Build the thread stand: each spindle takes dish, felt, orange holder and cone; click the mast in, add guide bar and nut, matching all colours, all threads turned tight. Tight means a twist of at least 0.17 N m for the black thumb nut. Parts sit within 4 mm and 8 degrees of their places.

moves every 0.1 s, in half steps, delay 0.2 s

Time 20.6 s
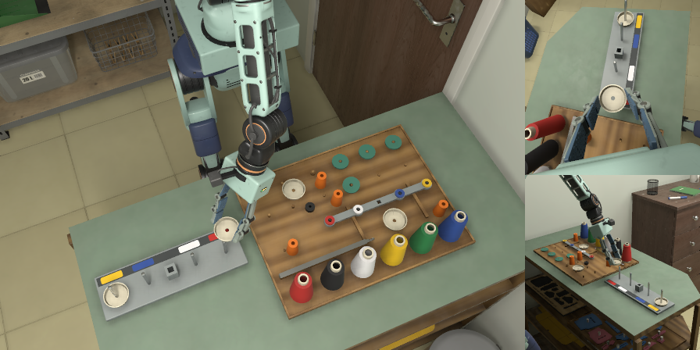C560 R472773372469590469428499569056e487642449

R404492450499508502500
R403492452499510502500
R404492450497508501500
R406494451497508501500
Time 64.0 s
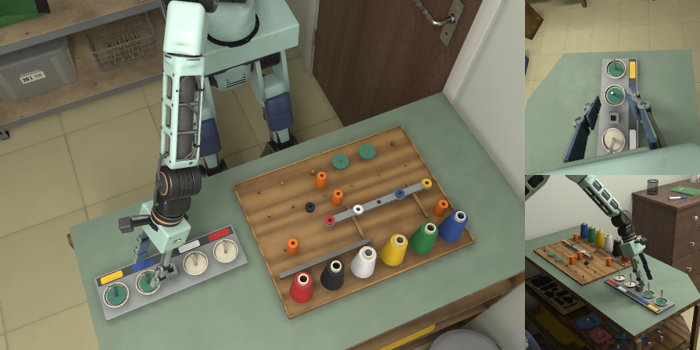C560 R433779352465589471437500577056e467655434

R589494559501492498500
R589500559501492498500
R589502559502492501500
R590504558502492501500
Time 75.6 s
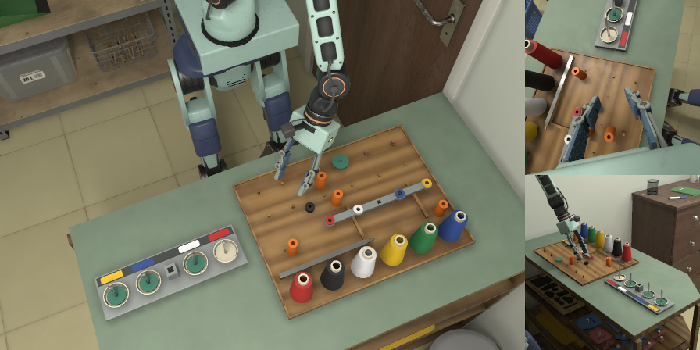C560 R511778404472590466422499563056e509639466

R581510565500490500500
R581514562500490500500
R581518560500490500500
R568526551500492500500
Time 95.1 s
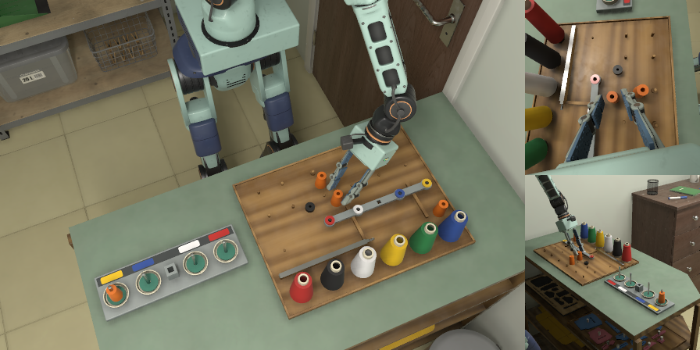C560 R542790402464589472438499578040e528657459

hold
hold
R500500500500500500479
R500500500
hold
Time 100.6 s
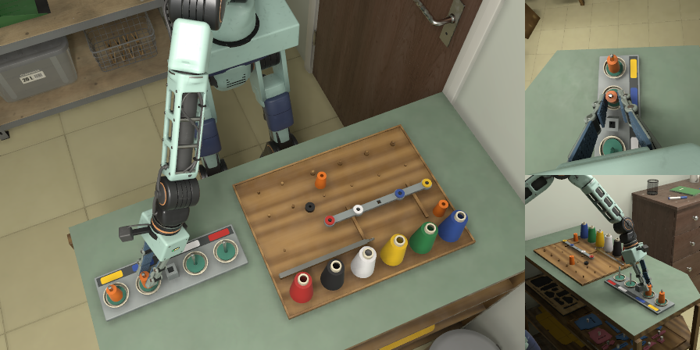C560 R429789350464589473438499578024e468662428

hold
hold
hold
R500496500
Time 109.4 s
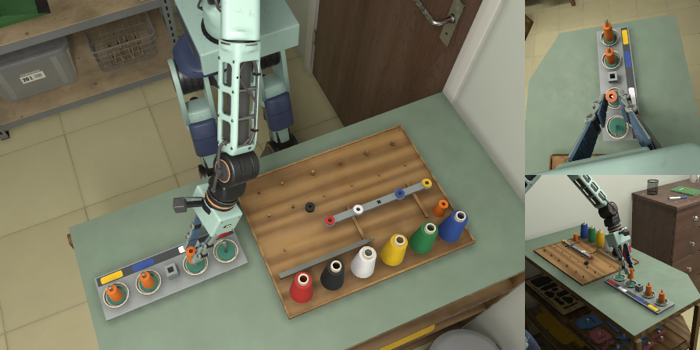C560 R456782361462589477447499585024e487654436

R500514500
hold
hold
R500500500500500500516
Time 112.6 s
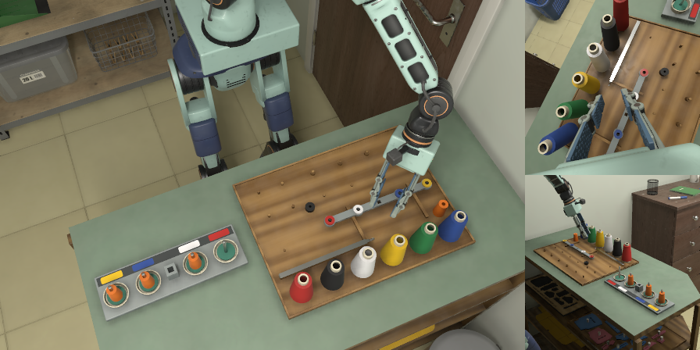C560 R567775386478590463413499549040e527657457

R611502526498486499500
R607508524497486501500
R591518520497488501500
R570528516498490499500
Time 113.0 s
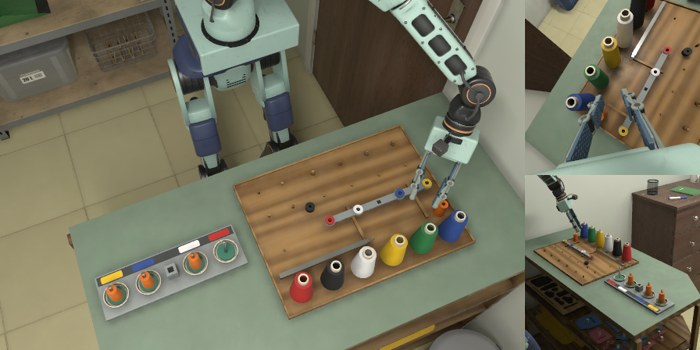C560 R591776392481590460408499540040e537667459

R538530509
R512526502
R501514498
hold
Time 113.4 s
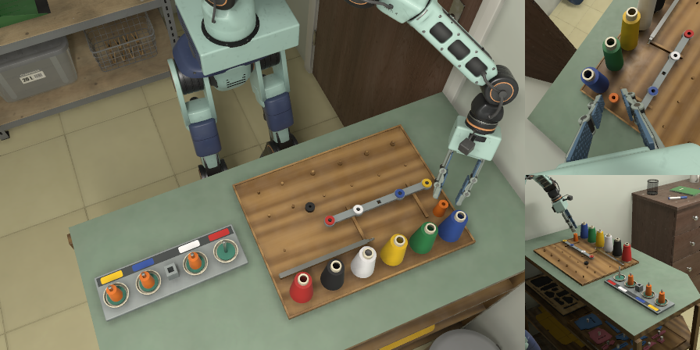C560 R604782395483589458406498535040e545678460

R500500500500498500500
hold
hold
R499522502
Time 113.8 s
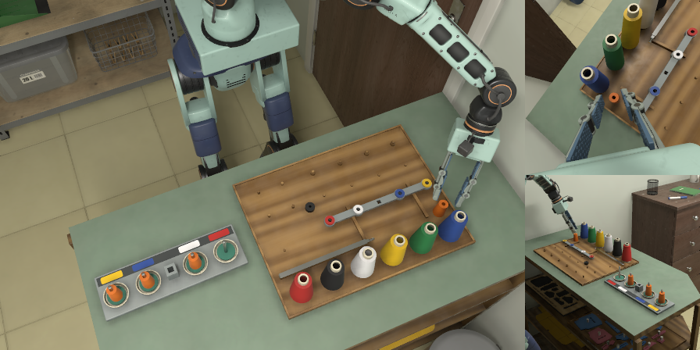C560 R604783395484589458406499534040e546679460

R499542502
R499548502
R500534500
R500518500
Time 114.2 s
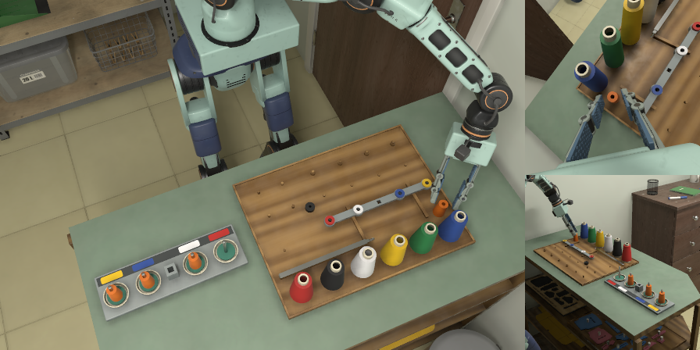C560 R604789395484589458406499534040e547682459

hold
hold
hold
R500500500500500500479
hold
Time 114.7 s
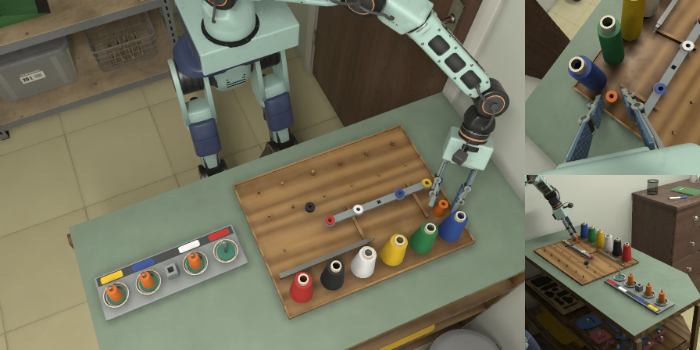C560 R604792395484589458406499534040e548684459

hold
hold
hold
hold
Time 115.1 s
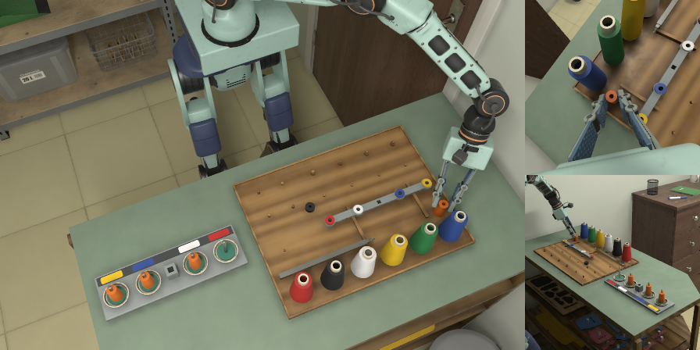C560 R604792395484589458406499534024e548684459

R500488500
R498470499
R481460497500502500500
R454468492500506500500
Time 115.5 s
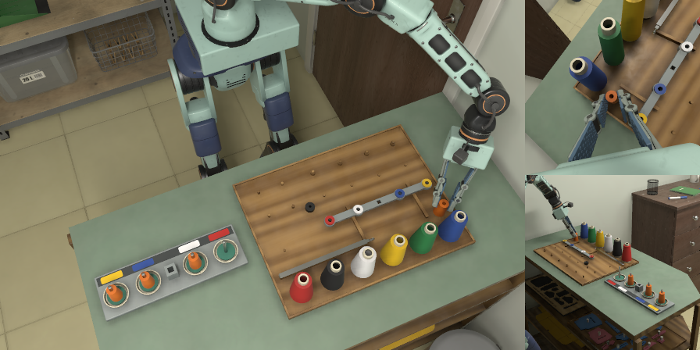C560 R604790395484589458406499534024e547684459

R430476484501508498500
R409482480502510501500
R398484479502510501500
R394484479502510501500
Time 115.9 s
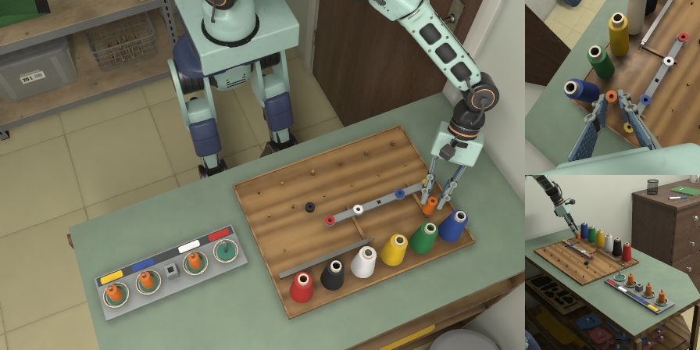C560 R592784393483589458407500538024e542674459

R394484479502512501500
R397486478502512501500
R397488478502512501500
R397486478500510500500
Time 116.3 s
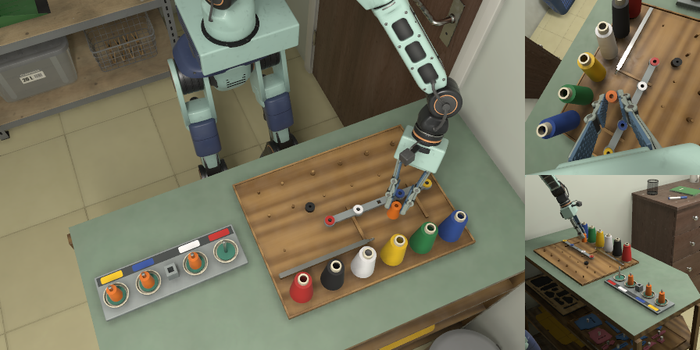C560 R569780388480590461411500545024e532661457

R397486478499510502500
R397486481501510503500
R397488478502512501500
R397486478500512500500
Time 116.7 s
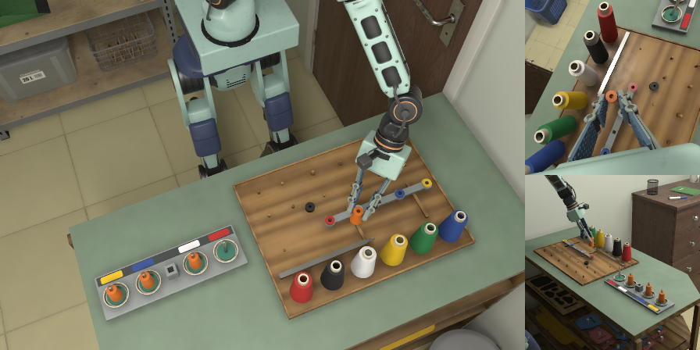C560 R547777384477590462414500551024e522653456

R397486478499510502500e464476500
R396486480499510502500e464478500
R396486480500510500500e460482495
R397486478502510501500
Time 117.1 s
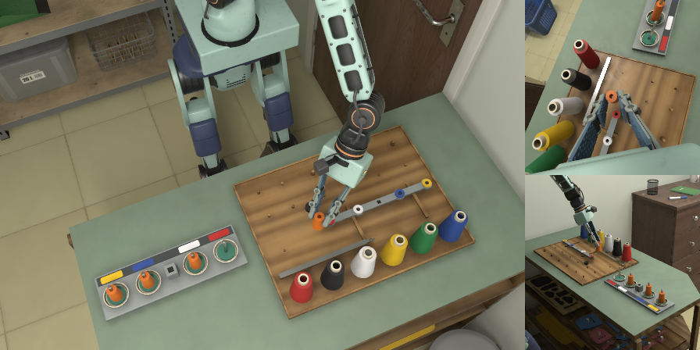C560 R524774379474590464419499558024e513647455

R397486478501512503500
R398486479499512502500
R397486481499510502500
R397486478499510502500
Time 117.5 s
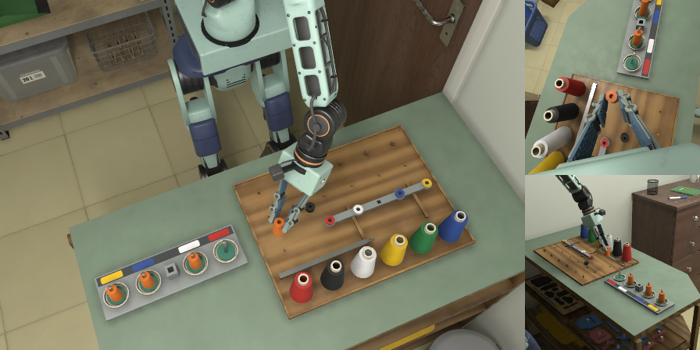C560 R502771374471590467424499565024e504644454

R403488479499510502500
R413492482497508501500
R437500487498506499500
R465508493500504500500
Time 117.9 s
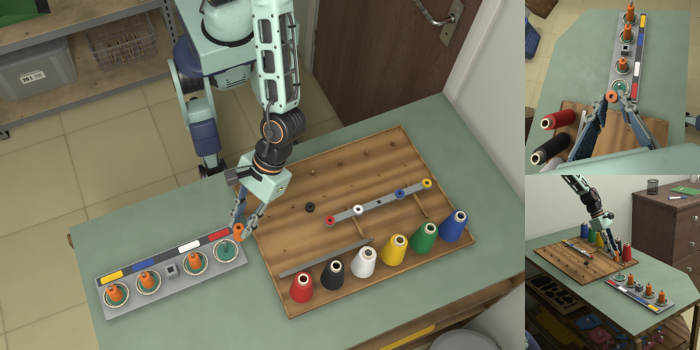C560 R480769370468589469429499570024e495642452

R488510496
hold
R500500500
hold
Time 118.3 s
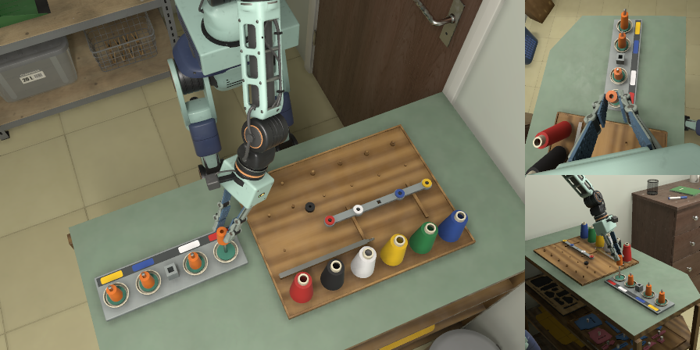C560 R473770369467589469430499572024e491642450

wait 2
R500508500
R500516500
R500520500
R500520500
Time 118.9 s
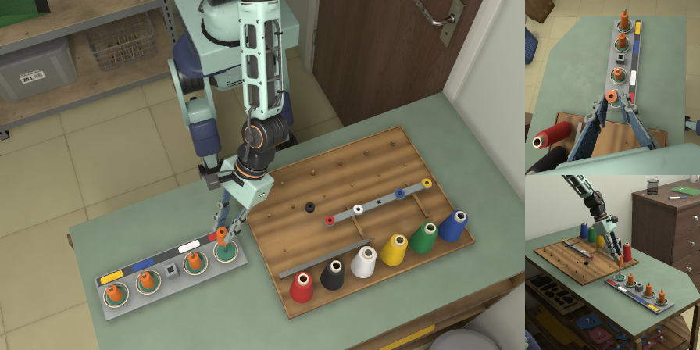C560 R473771369467589469430499572024e492643449

R500530500
R501542498
R500552500
R500554500
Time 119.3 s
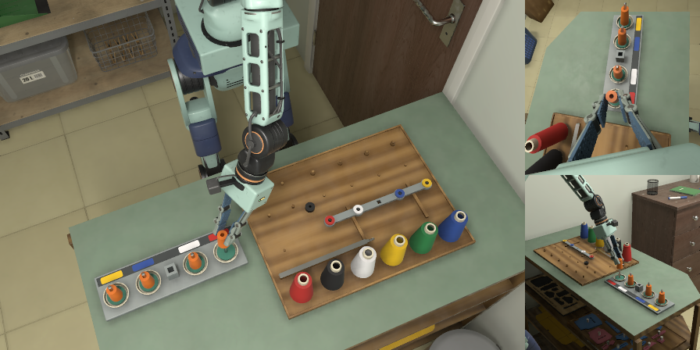C560 R473776369467589469430499572024e493645447

R500544500
R500528500
R502514501
hold
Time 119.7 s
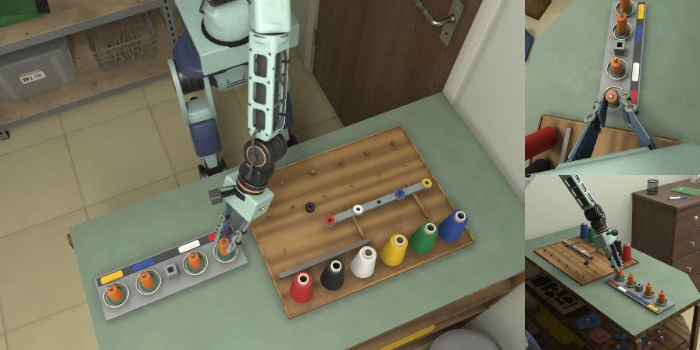C560 R473787369467589469430499572024e498652441

hold
hold
R500500500501500498516
hold
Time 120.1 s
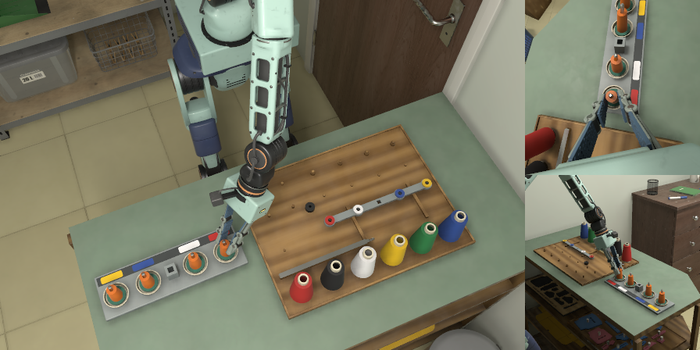C560 R473788369467589469430499572024e499653440

R498500499
hold
R503486499
R504464500
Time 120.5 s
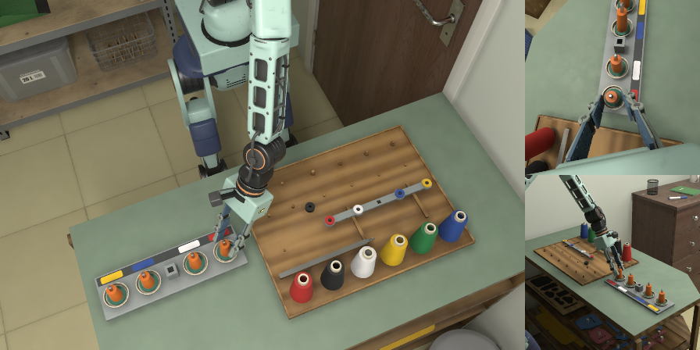C560 R473788369468590469430499572040e498653440

R520444501500498500500
R546438499
R575444498502496501500
R596460498502494501500
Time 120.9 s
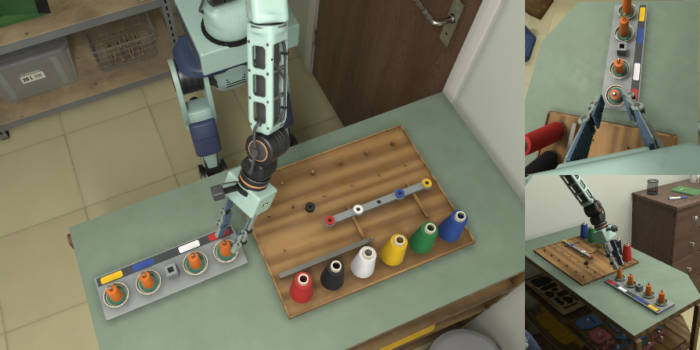C560 R476780369468590469430500571040e496649444

R605476498500494500500e539502516
R606486496500494500500
R608490495500494500500
R607490494500494500500
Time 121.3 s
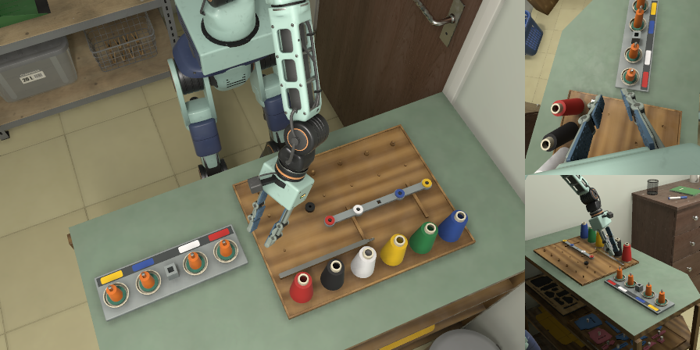C560 R497772368469590468427499568040e500646449

R607490497500494500500
R607490497498494499500
R607490497498494499500
R607490497500494500500
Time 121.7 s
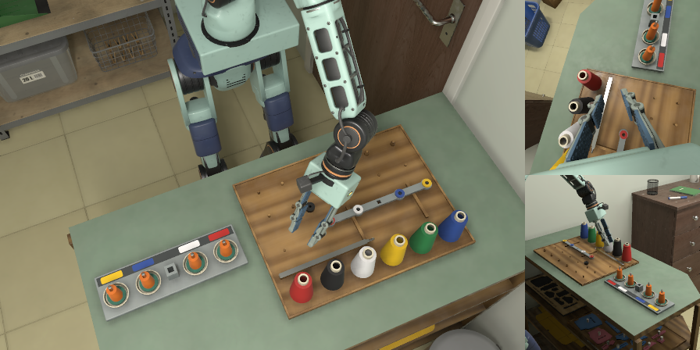C560 R520769367470589467424499565040e508649450

R606490496500494500500
R606490496498494499500
R607490497498494499500
R607490497500492500500
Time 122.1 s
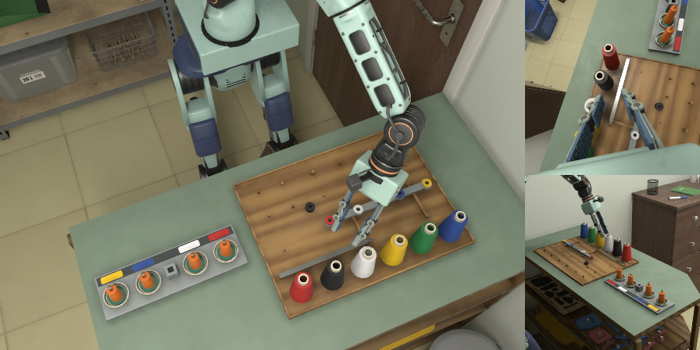C560 R543767366471589465421499562040e517655449

R598494497
R583498496498494499500
R555508497
R527514500
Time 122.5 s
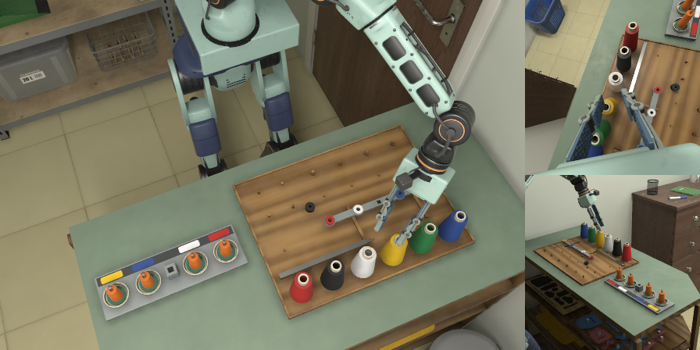C560 R566766366472589464419498558040e527665447

R507516499
hold
hold
hold
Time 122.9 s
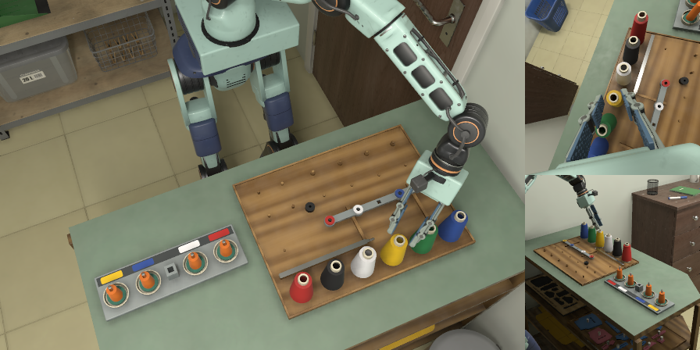C560 R571768365473589463418499557040e531671447

hold
R500500500
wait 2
R500516500500500500514
R500532500
R500544500
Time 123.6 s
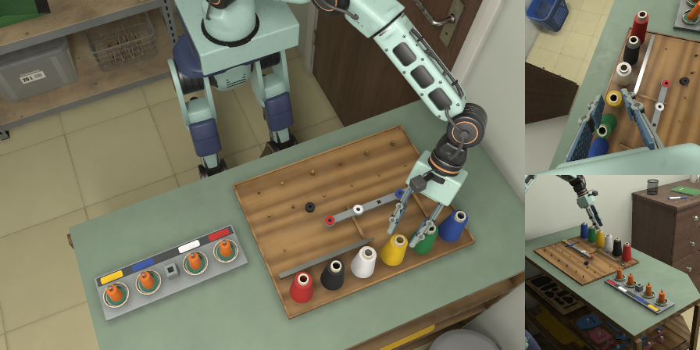C560 R571768365473589463418499557040e531671447

R500546500
R500536500
R500524500
R500510500
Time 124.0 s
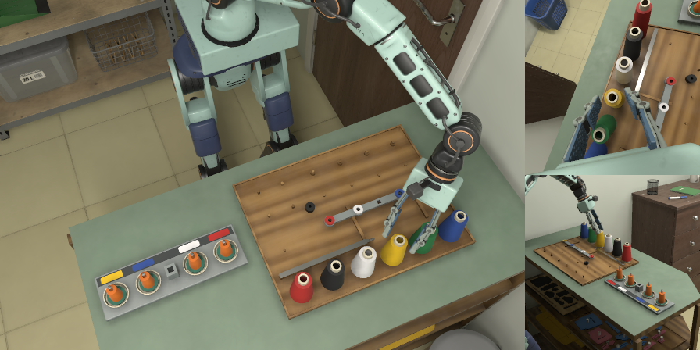C560 R571776365473589463418499557054e532675445

hold
R500500500
hold
R500500500500500500479
hold
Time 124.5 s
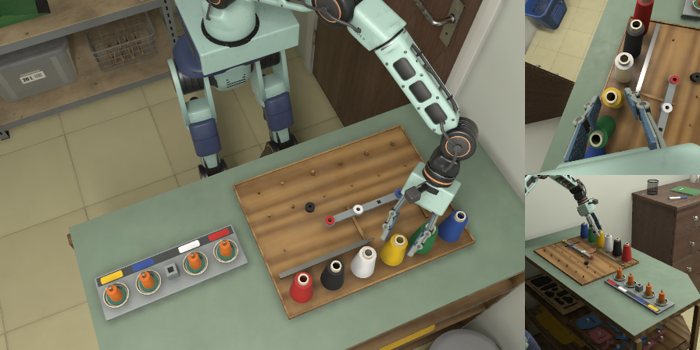C560 R571780365473589463418499557054e533676445

hold
hold
hold
hold
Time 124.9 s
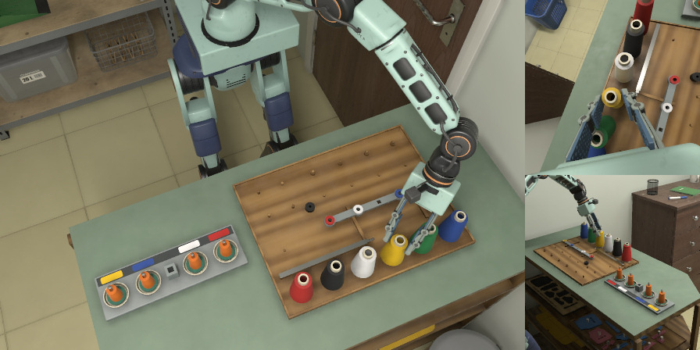C560 R571780365473589463418499557041e533676445

R500496500
R500474500
R498446499
R491416500
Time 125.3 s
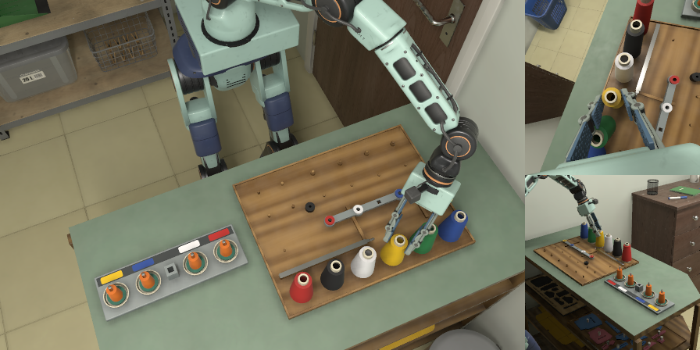C560 R571779365473589463418499557040e533676445

R481400497
R464398495
R446408492
R425426488502502501500
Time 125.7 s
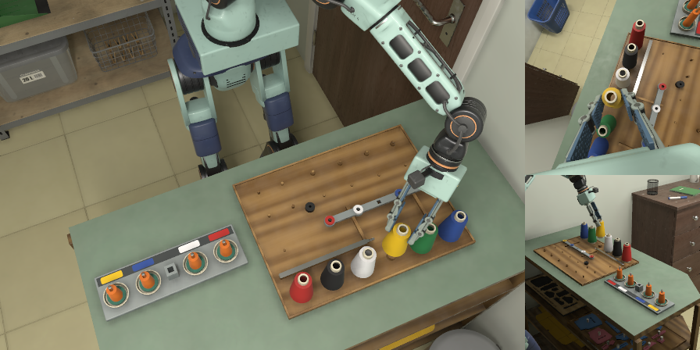C560 R568760365474589463418500557040e528667447

R408444486
R397466485500504500500
R393480485
R393492485501504503500
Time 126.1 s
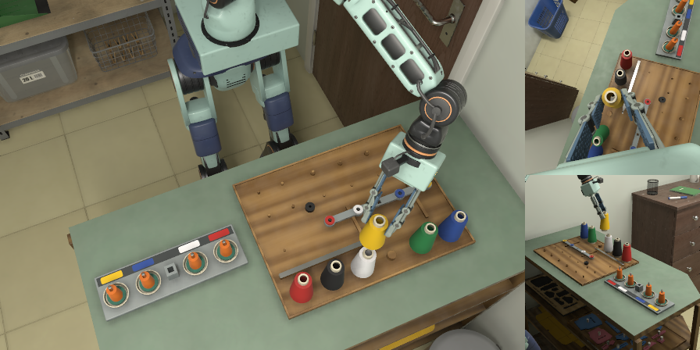C560 R551746362474589463418500558040e517654450

R392502482
R392508482
R391508484500502500500
R390508486
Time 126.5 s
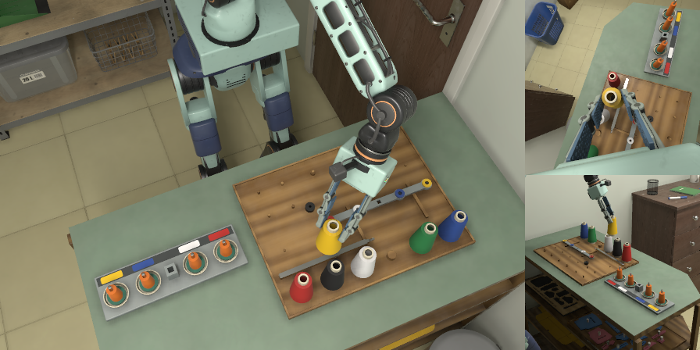C560 R527745359472589464420499559040e506646452

R391508484500504500500
R392508482e466490500
R394510483
R393508485499502502500
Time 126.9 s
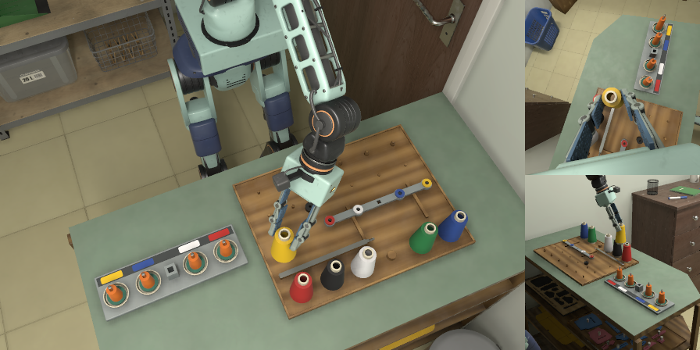C560 R503747355472589465421499561040e496642452

R388508485499504502500
R391508484
R391510484500502500500
R391508484
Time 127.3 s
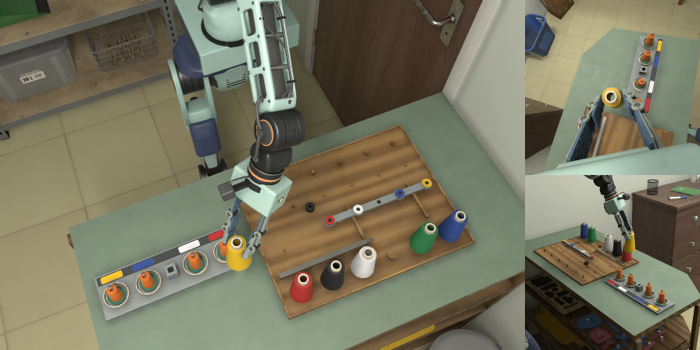C560 R480749352471589465422499562040e488641451

R392508482499502502500
R392508482499504502500
R393510485
R393508485
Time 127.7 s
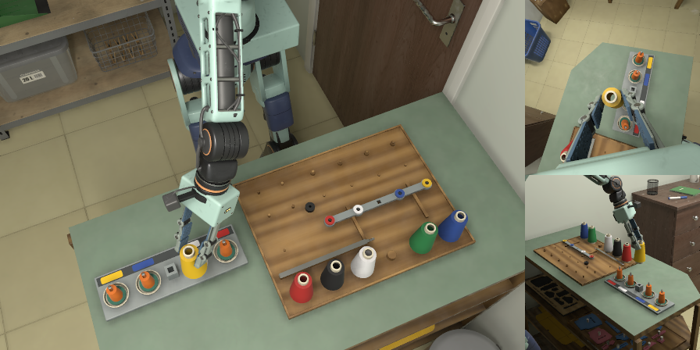C560 R456751348471589466423499563040e478642448

R391508484498502499500
R391510484
R391510484499502502500
R402510485499502502500
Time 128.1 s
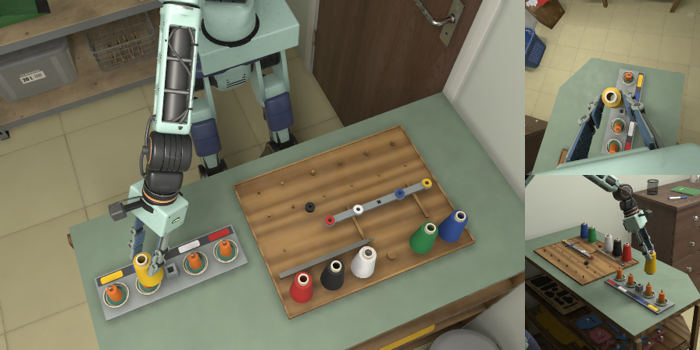C560 R432754345470589466424499565040e467645444

R419512487
R447514493
R477514497
R494506499
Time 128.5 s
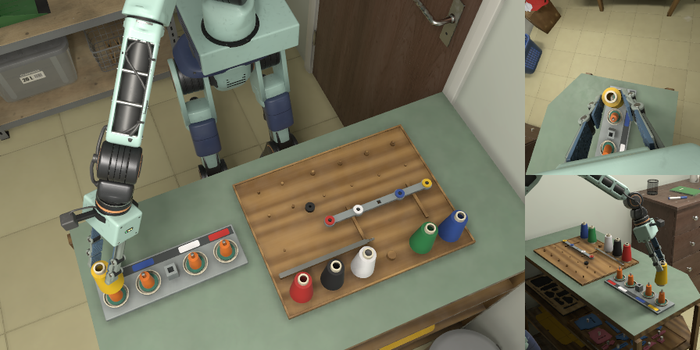C560 R412756342470589467425499566040e455651440

R498502499
R500500500500502500500
hold
hold
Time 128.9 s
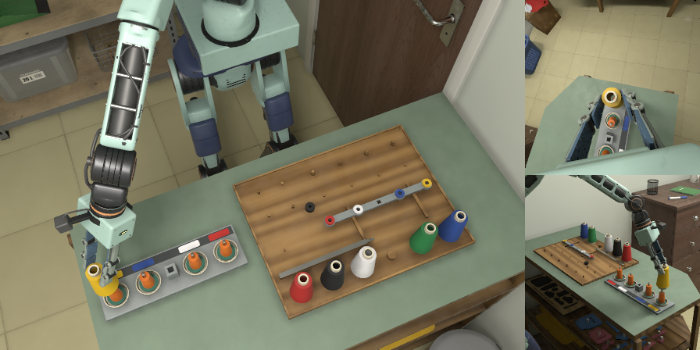C560 R411758342470589466425499566040e453652439

R502506501
R499514502501500498500
R499520502
R500520500
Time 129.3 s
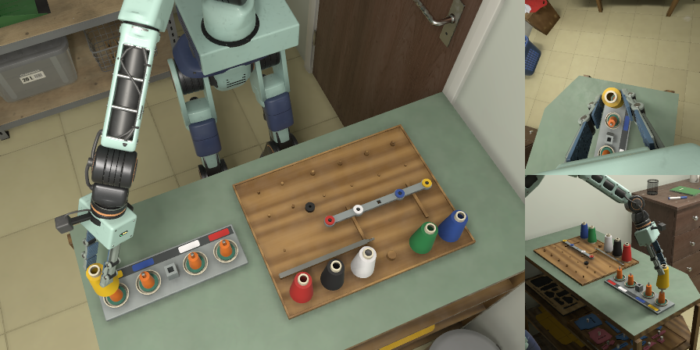C560 R411759342470589467425499566040e454652439

R502530501
R500542500
R500552500
R500554500
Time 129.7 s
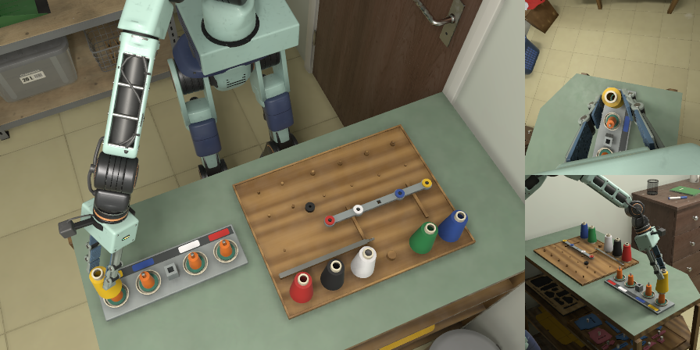C560 R411765342470590467425500566040e453655437

R500544500
R500528500
R500512500
hold
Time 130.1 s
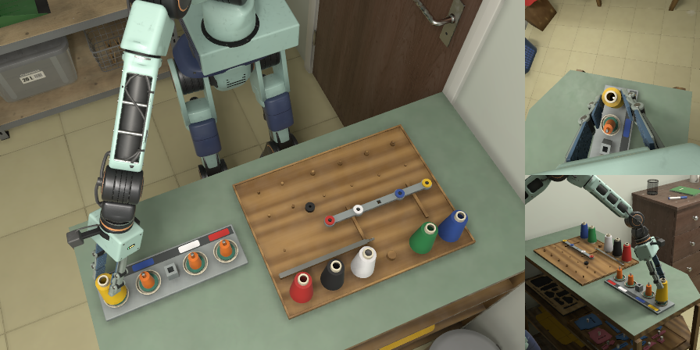C560 R411775342470590467425500566040e453659433

hold
R500502500500500500513
hold
hold
hold
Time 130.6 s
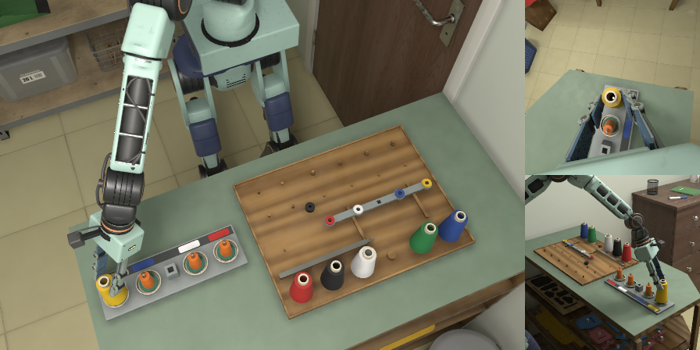C560 R411776342470589467425500566040e453660432

hold
hold
R502486501
R504460502
R522442505500498500500
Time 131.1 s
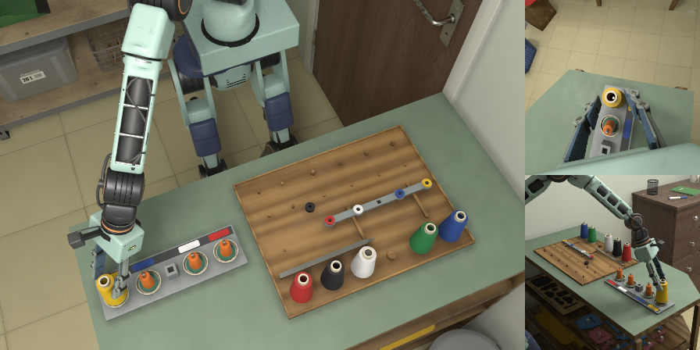C560 R411776342470589467425500566054e453660432

R551442511500494500500e531458527
R580456515503492499500e544458527
R598472519503490499500e550464526
R606488521503490499500
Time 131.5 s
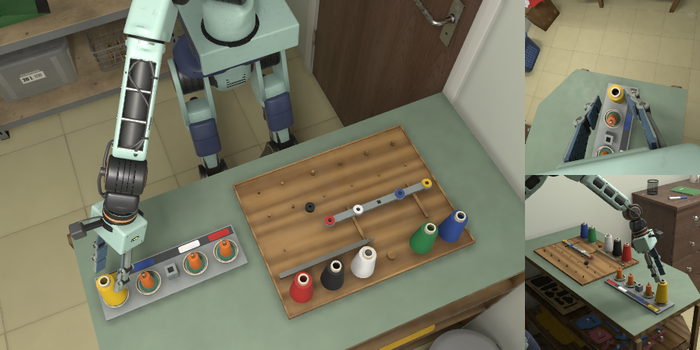C560 R416766343471589466424500565054e456654437

R609496520501490498500
R609500520500490500500
R608504522502488501500
R610502523503488499500
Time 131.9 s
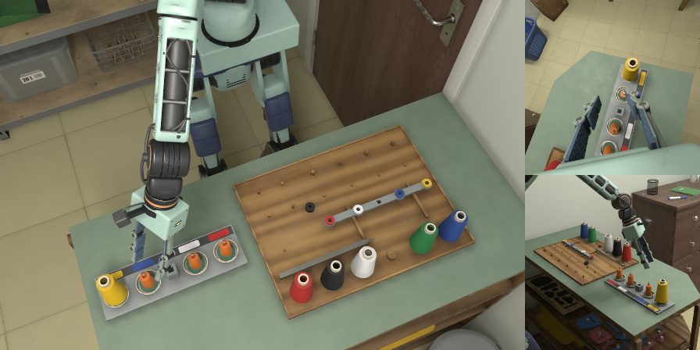C560 R438762347474590465419500559054e467647442

R611502521501490498500
R607502519501490498500
R609502520501490498500
R608502522503488499500
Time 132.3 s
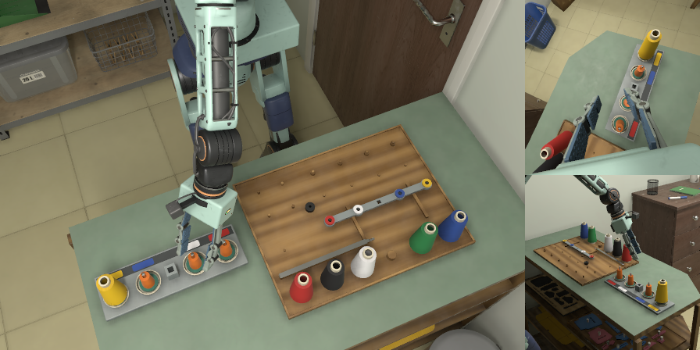C560 R462763352477590463414499552054e478643446

R608502522503488499500
R606502521500490500500
R609502520500490500500
R610502523501488498500e547502513
